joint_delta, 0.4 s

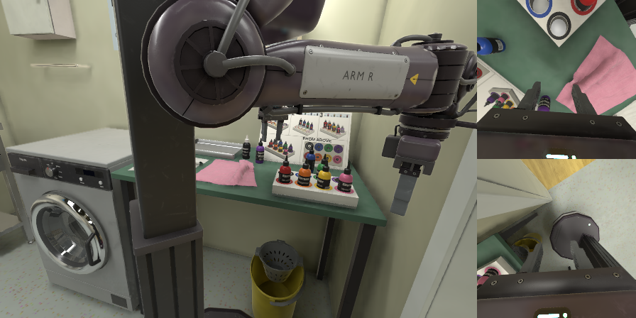R joints -37 -7 6 132 -17 -95 76, 264 -225 157, 0 0 -100, -93 -37 0, 49. L joints -16 -3 11 117 5 -101 71, 353 291 151, 0 0 -100, -100 5 0, 56. Torso joints 927. Base. Camera -159 -389 343, 45 83 -32, 89 -46 4

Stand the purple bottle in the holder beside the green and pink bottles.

R499500500501500500500500 L611511638397489494376500
